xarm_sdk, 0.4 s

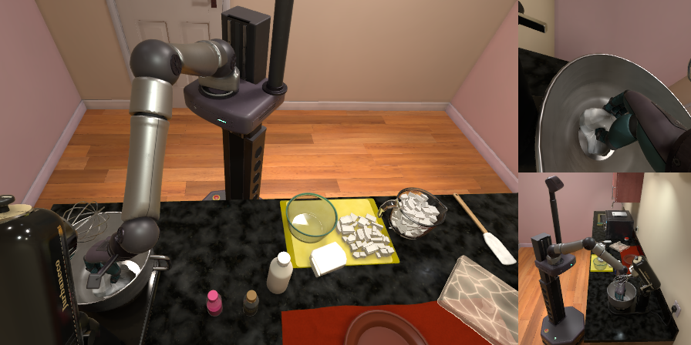R 683 135 99, 17 4 -98, 23 -97 0, 21, tips 16 30 123, 21 65 125, 4 67 125, -13 76 121, -28 63 109. Camera 735 571 827, -58 -33 -74, -55 83 6
arm.set_servo_cartesian([683.0, 134.6, 98.7, 180.0, -10.2, 13.2])
arm.set_gripper_position(182)
arm.move_thumb(16.3, 30.4, 123.4)
arm.move_index(21.0, 65.2, 125.0)
arm.move_middle(4.2, 66.6, 125.0)
arm.move_ring(-12.8, 75.7, 120.9)
arm.move_little(-27.6, 63.3, 108.9)

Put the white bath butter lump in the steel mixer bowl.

arm.set_servo_cartesian([682.7, 134.0, 97.9, 180.0, -10.2, 13.2])
arm.set_gripper_position(475)
arm.move_thumb(15.1, 10.2, 124.6)
arm.move_index(21.1, 83.7, 125.3)
arm.move_middle(4.2, 83.6, 125.4)
arm.move_ring(-12.8, 85.5, 121.9)
arm.move_little(-28.1, 85.6, 109.6)
